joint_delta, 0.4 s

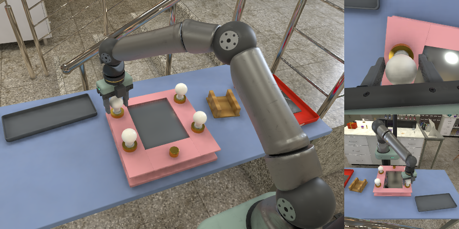R joints -1 53 41 76 -36 64 -146, 608 264 963, 0 0 -100, 23 -97 0, 59. Torso joints 559. Base. Camera -72 414 1626, 62 -34 -71, -41 -91 8

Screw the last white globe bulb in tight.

R517516537496469517320489 B500500500
